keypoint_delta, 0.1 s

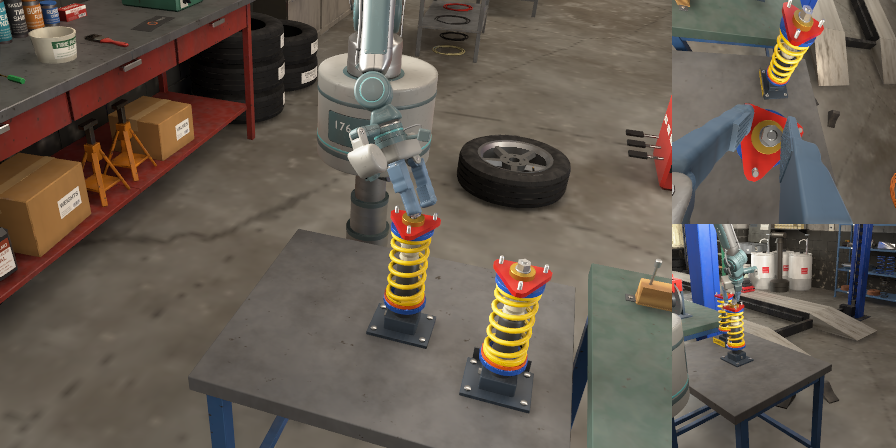R 179 647 1116, 36 80 -49, -68 -13 -72, 38. Base. Camera 972, 2 53 85, 100 -3 0

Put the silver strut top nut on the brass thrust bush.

R499496492496507510497508509 B500500500
